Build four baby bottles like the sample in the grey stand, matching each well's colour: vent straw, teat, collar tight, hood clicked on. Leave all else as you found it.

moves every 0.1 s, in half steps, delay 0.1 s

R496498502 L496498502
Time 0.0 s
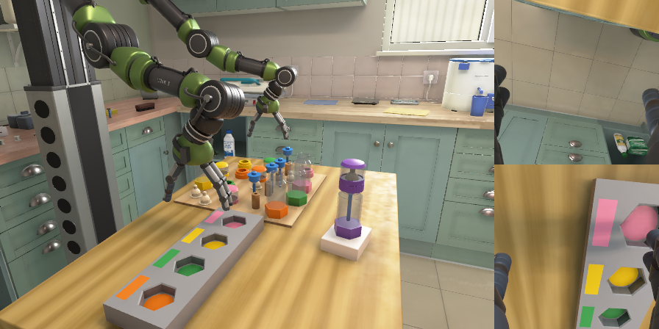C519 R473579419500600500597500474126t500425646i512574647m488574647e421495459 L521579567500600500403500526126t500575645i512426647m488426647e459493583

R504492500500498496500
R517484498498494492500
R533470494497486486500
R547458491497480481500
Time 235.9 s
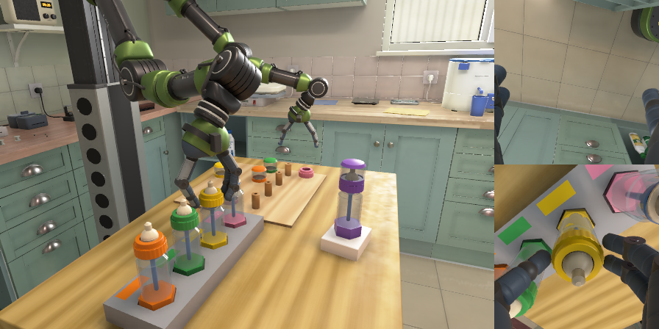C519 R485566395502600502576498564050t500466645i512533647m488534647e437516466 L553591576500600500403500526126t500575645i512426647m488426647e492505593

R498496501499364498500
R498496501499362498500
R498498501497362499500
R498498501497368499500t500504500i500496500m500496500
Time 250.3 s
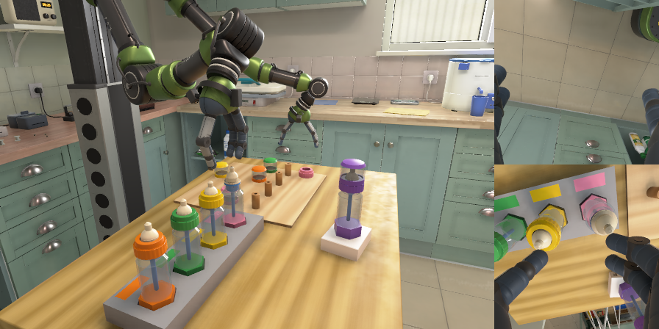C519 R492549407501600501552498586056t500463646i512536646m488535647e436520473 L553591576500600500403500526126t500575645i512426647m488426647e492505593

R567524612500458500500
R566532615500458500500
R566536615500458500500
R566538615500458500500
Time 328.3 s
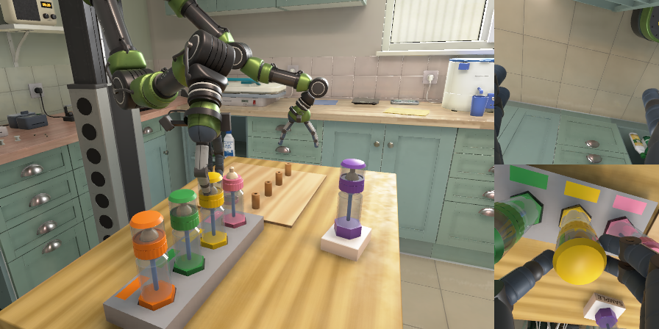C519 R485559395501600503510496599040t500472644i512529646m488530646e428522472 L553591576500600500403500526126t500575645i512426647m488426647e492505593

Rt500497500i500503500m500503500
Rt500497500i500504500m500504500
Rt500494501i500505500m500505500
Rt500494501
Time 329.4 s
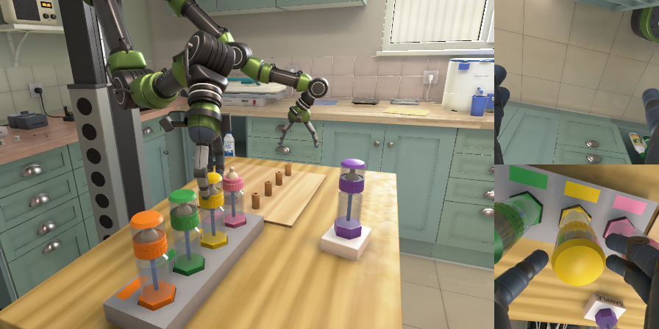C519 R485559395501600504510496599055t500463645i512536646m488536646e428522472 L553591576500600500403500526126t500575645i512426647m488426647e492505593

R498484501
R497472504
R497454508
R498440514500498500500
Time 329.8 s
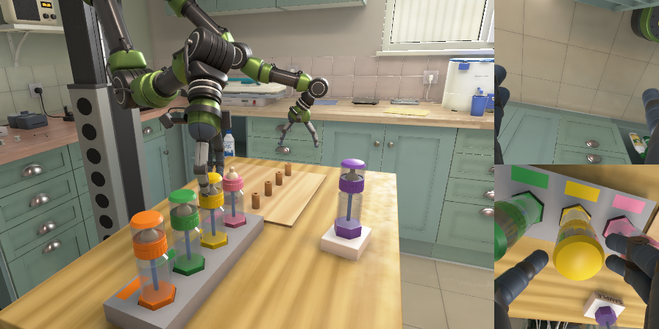C519 R485557395501600504510496599055t500463645i512536646m488536646e428522472 L553591576500600500403500526126t500575645i512426647m488426647e492505593

R500436531500496500500
R502446548500492500500
R505466570498490501500
R506490589498486501500t500498500i500501500m500501500
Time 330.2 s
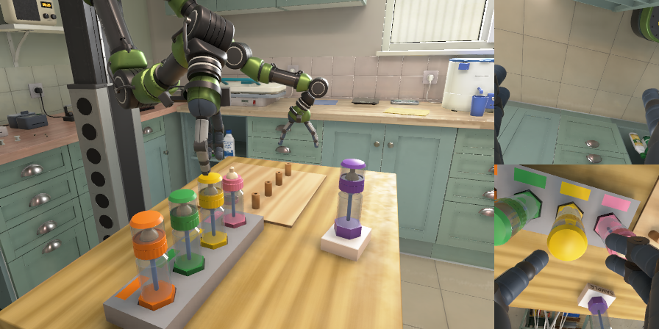C519 R485547399501600503508497600055t500463645i512536646m488536646e429522473 L553591576500600500403500526126t500575645i512426647m488426647e492505593

R506514607498484501500
R507534618500480500500t500499500
R507548622500480500500
R509558622499478498500
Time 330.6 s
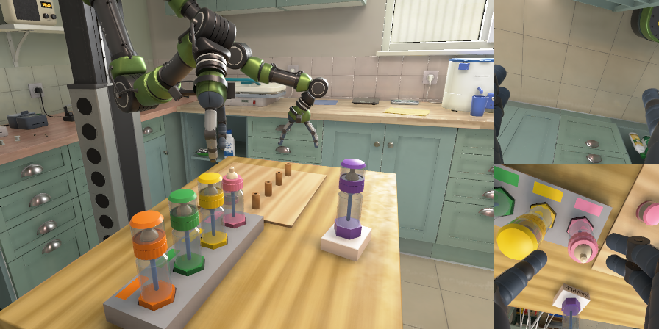C519 R486548415500600502499498600057t500462645i512536646m488536646e424527482 L553591576500600500403500526126t500575645i512426647m488426647e492505593

R508564620497476499500
R506570616497476499500
R506576612498476501500
R507580605500478500500
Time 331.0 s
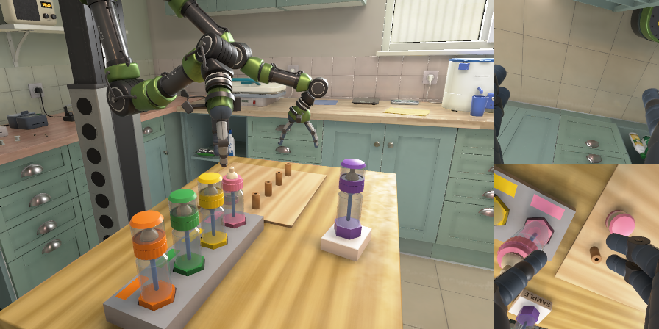C519 R488560438500600500484500599057t500462645i512536646m488536646e412531497 L553591576500600500403500526126t500575645i512426647m488426647e492505593

R505582588500480500500
R503578571499484498500
R502568546501488497500
R500554527
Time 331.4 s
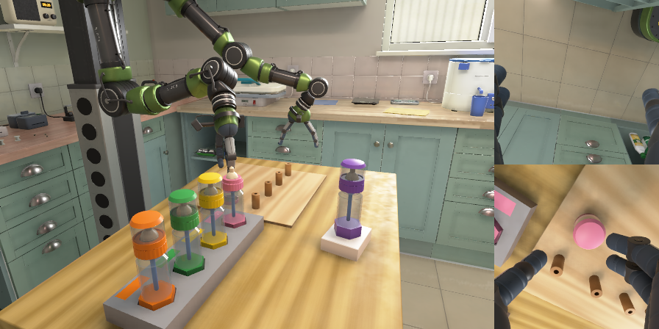C519 R489573451499600500474500596057t500462645i512536646m488536646e406532501 L553591577500600500403500526126t500575645i512426647m488426647e492505593

R499534512
hold
R498504501500500500500
hold
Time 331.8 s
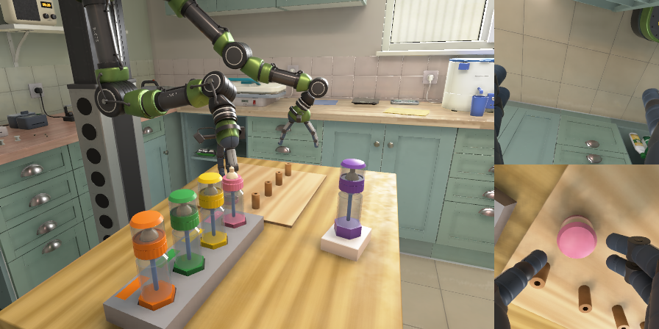C519 R490580455500600500471500596057t500462645i512536646m488536646e403532502 L553591576500600500403500526126t500575645i512426647m488426647e492505593

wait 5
R497498499
hold
hold
hold
R498512501
R498526501
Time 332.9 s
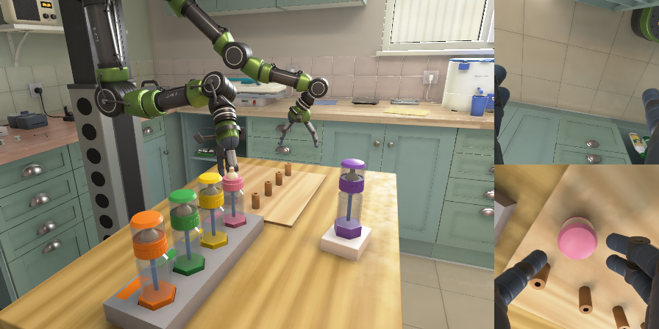C519 R489580455500600500471500596057t500462645i512536646m488536646e403532502 L553591576500600500403500526126t500575645i512426647m488426647e492505593

R498538501
R498542501
R498538501
R498532501t500504500i500496500m500496500
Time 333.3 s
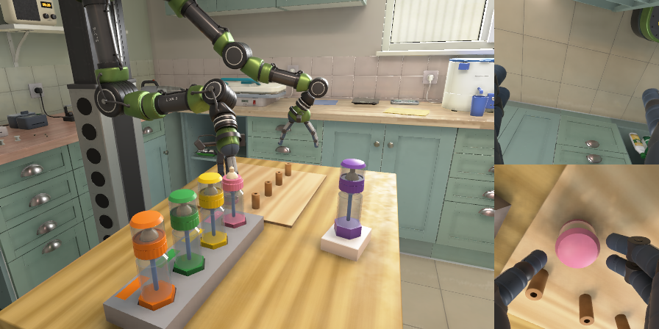C519 R489585455500600500471500596057t500462645i512536646m488536646e403532502 L553591576500600500403500526126t500575645i512426647m488426647e492505593

R498522501t500505500i500495500m500495500
Rt500505500
R498504501t500505500i500495500m500495500
Rt500505500i500496500m500495500
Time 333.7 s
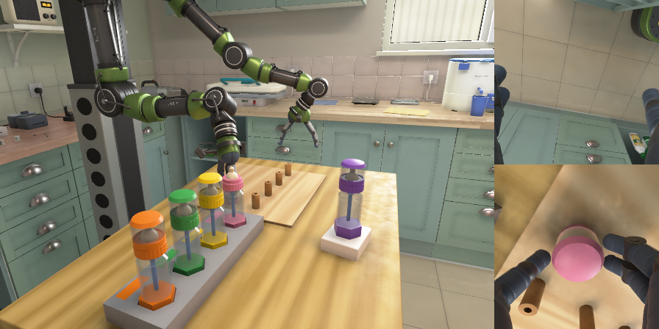C519 R489590455500600500471500596048t500467645i512532646m488532646e403532502 L553591576500600500403500526126t500575645i512426647m488426647e492505593

Rt500505500i500496500
Rt500505500i500496500m500495500
Rt500505499
Rt500517495i500487497m500487497
R498494501t500528488i500478493m500478493
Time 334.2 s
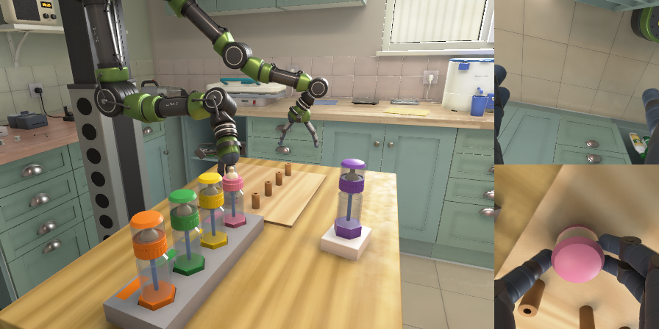C519 R489590455500600500471500596040t500471645i512529647m488529647e403532502 L553591576500600500403500526126t500575645i512426647m488426647e492505593

R498482501t500531487i500475492m500475492
R498462496t500530487i500474491m500474491
R500440491500502500500
R501418477500504500500t500529488
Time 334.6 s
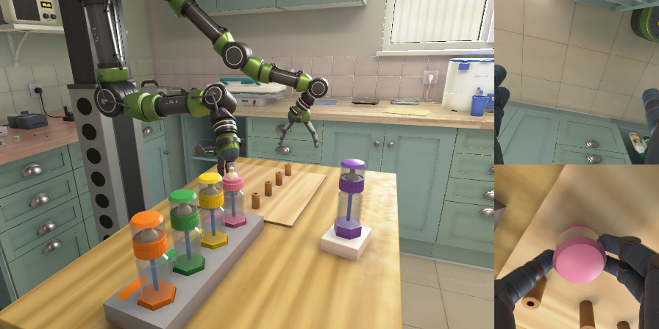C519 R489586454500600500471500596038t500473644i512529646m488528646e403532502 L553591576500600500403500526126t500575645i512426647m488426647e492505593

R503400458500508500500
R505390439501512502500
R508388424503516501500
R509390412503518501500
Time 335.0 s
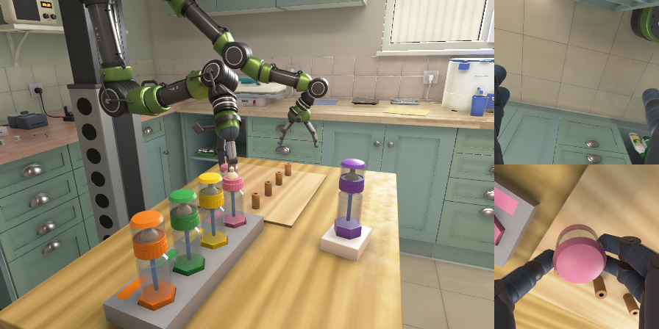C519 R491568445500600501477499597038t500473644i512529646m488528646e410532498 L553591577500600500403500526126t500575645i512426647m488426647e492505593

R509394403503518501500
R509402401501518502500
R508412399501516502500
R508428406500516500500
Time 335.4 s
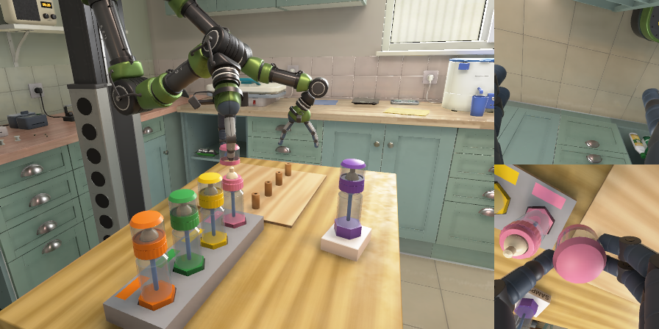C519 R493551428500600502487498599038t500473644i512529646m488528646e423528488 L553591576500600500403500526126t500575645i512426647m488426647e492505593

R506452416502514499500
R504480435500510500500
R502510456500506500500
R501520477
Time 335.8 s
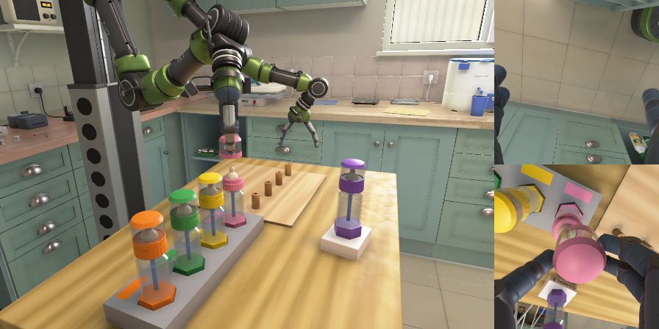C519 R494546416500600503494497600038t500473644i512529646m488528646e430524480 L553591576500600500403500526126t500575645i512426647m488426647e492505593

R500516491
R499506498
hold
hold
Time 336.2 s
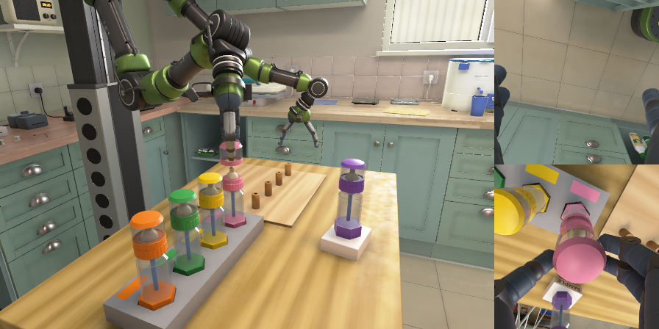C519 R494548415500600503494497600038t500473644i512529646m488528646e429524480 L553591576500600500403500526126t500575645i512426647m488426647e492505593

hold
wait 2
R498508501
R498520501502500499500
R498532501
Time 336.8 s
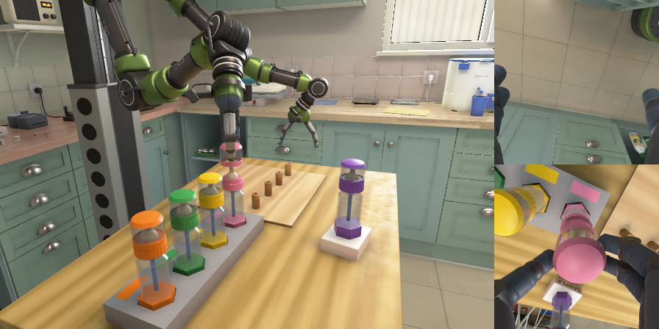C519 R494549415500600503494497600038t500473644i512529646m488528646e429524480 L553591576500600500403500526126t500575645i512426647m488426647e492505593

R498536501
R498534501
R498528501
R498520501
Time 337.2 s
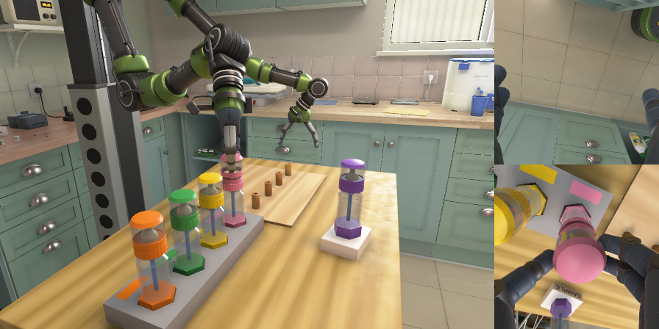C519 R494555414500600504494496600038t500473644i512529646m488528646e428525481 L553591576500600500403500526126t500575645i512426647m488426647e492505593

R498516501
R498516501
R496518502
R497518504
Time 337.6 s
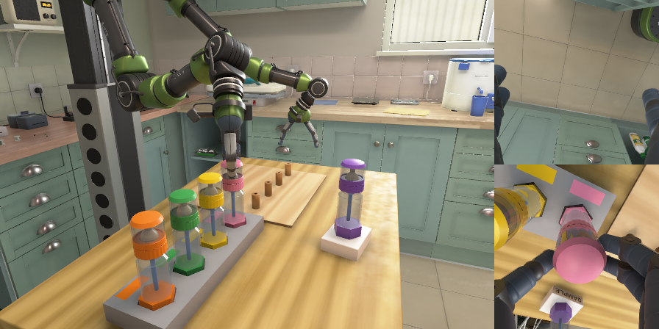C519 R494558414500600504494496600038t500473644i512529646m488528646e427525481 L553591576500600500403500526126t500575645i512426647m488426647e492505593

R497524504t500528489i500473491m500473490
R498528501
R498530501
R498530501t500530487i500475492m500475492
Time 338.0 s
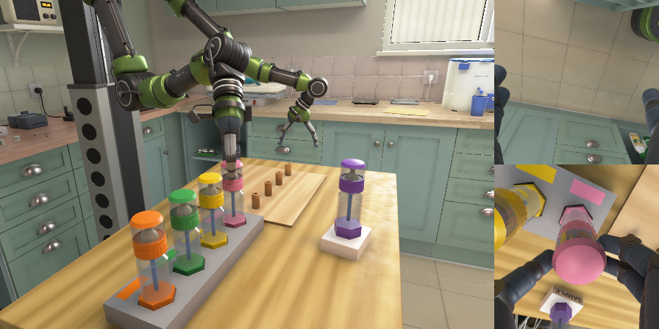C519 R494559414501600503494497600038t500473644i512528646m488528646e427525481 L553591577500600500403500526126t500575645i512426647m488426647e492505593

hold
R498520501
R496510502
R496500502
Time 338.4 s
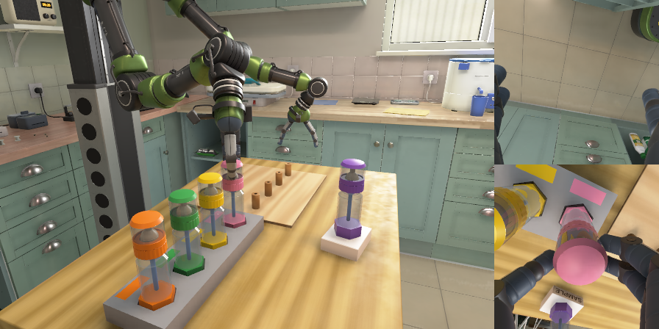C519 R494559414501600503494497600038t500474643i512529646m488529646e427525481 L553591577500600500403500526126t500575645i512426647m488426647e493504593

R496492502
R496486502
R496482502
hold
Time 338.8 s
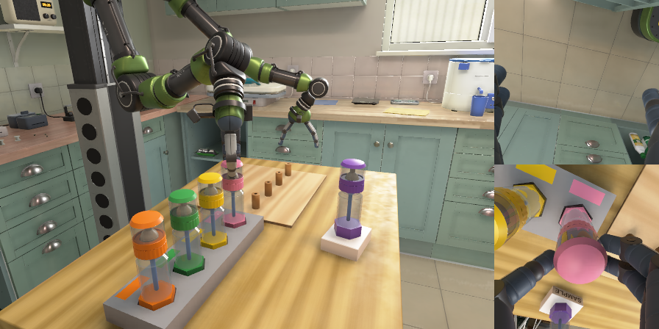C519 R494558414500600504494496600038t500474643i512529646m488529646e427526481 L553592576500600500403500526126t500575645i512426647m488426647e492505593

hold
hold
hold
hold
R499502503
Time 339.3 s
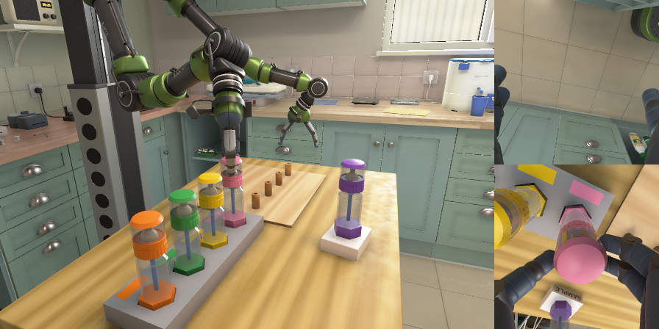C519 R494557414500600504494496600038t500474643i512529646m488529646e427525481 L553591576500600500403500526126t500575645i512426647m488426647e492505593

R499506503
R498510501
R498508501t500522493i500480495m500480495
R496506502t500508498i500493499m500493499
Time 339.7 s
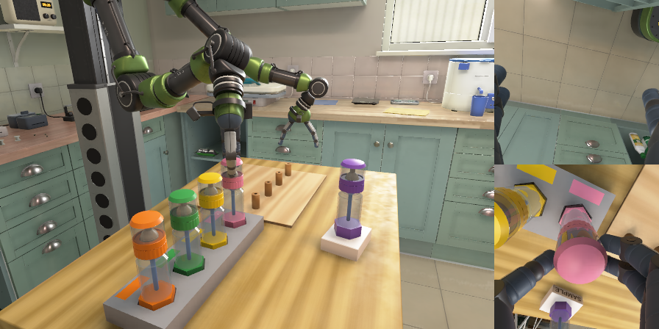C519 R494558414500600504494496600038t500474643i512529646m488529646e427525481 L553591576500600500403500526126t500575645i512426647m488426647e492505593

Rt500499500i500501500m500501500
Rt500498500i500502500m500502500
Rt500497500i500503500m500503500
Rt500497500i500504500m500504500
Rt500493501i500505500m500505500
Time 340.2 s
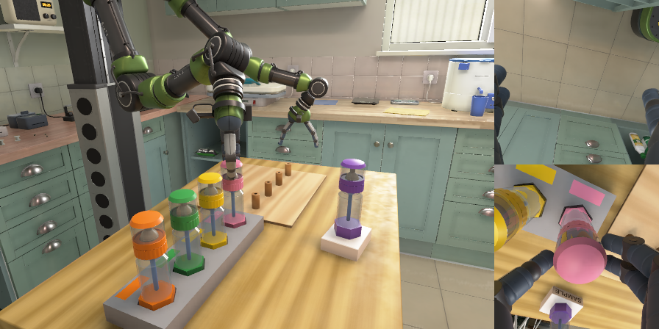C519 R494559414500600504494496600044t500470644i512532646m488532646e427526481 L553591576500600500403500526126t500575645i512426647m488426647e492505593

Ri500503500m500503500
Rt500495501
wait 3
R498496501
R498494501
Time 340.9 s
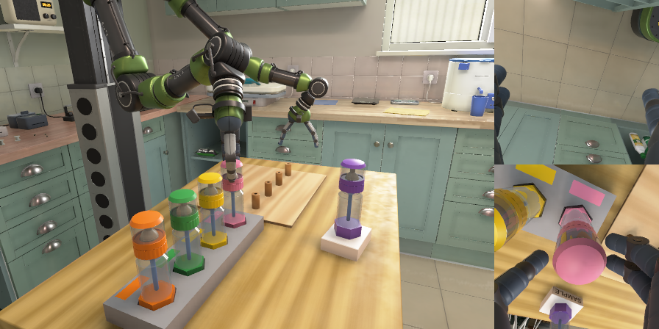C519 R494559414500600504494496600054t500464645i512535646m488535646e427526481 L553591576500600500403500526126t500575645i512426647m488426647e492505593

R498492501
R499486503
R497476504
R497460511
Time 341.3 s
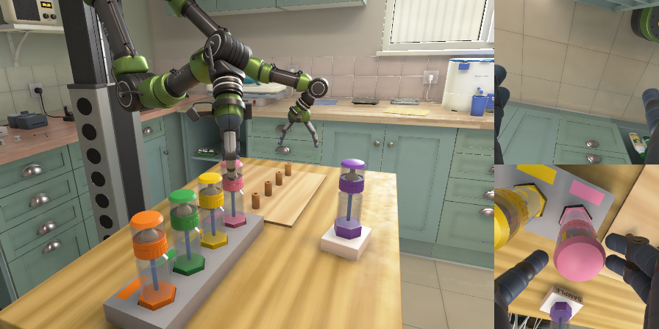C519 R494557414500600504494496600055t500464645i512535646m488535646e427526481 L553591576500600500403500526126t500575645i512426647m488426647e492505593

R491446522500498500500
R484436547498494501500
R475434569497490499500
R466440592497486499500
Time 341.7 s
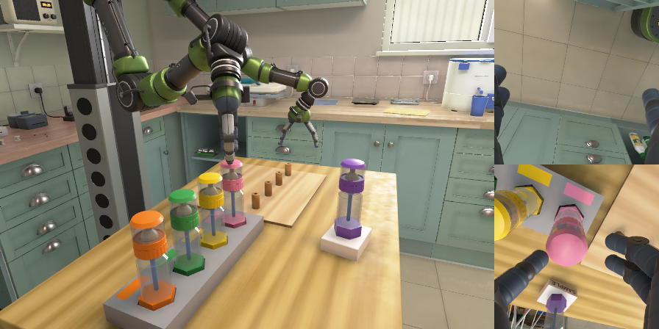C519 R493549419500600503492497600055t500464645i512535646m488535646e427526482 L553591576500600500403500526126t500575645i512426647m488426647e492505593

R463448607498484501500t500495500i500505500m500505500
R459456613498482501500t500487500i500513500m500513500
R459462613498480501500t500483500i500517500m500517500
R461468603498480501500
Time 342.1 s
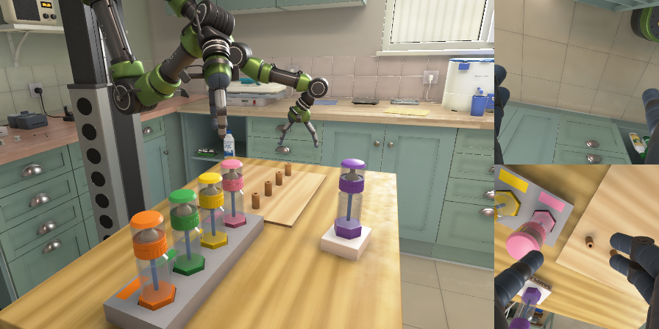C519 R487540436500600501483499599070t500456645i512543647m488543647e421529490 L553591576500600500403500526126t500575645i512426647m488426647e492505593

R466476592498482501500
R474486572500484500500
R480494553500488500500
R487498531
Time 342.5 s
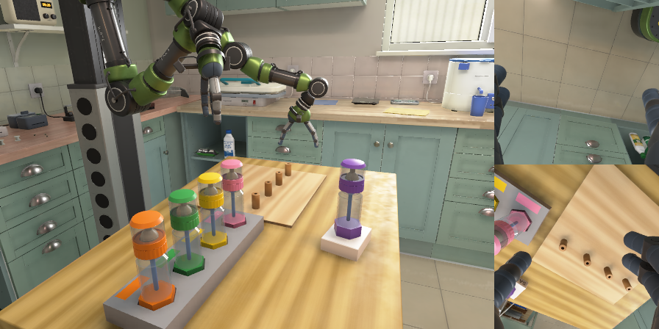C519 R481536451500600500473501596089t500446645i512553646m488553646e413531497 L553591577500600500403500526126t500575645i512426647m488426647e492505593

hold
hold
hold
R498500501
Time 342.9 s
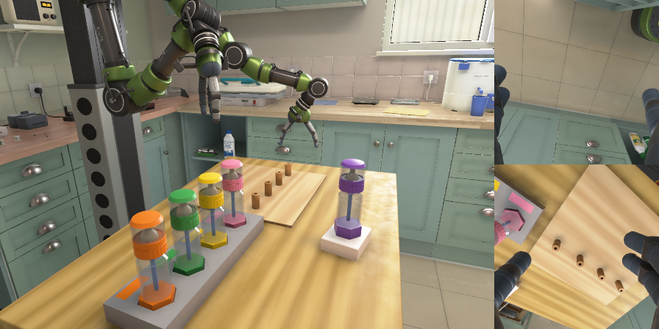C519 R480536454500600500471500596090t500446645i512553646m488553646e411532498 L553591576500600500403500526126t500575645i512426647m488426647e492505593

hold
hold
hold
hold
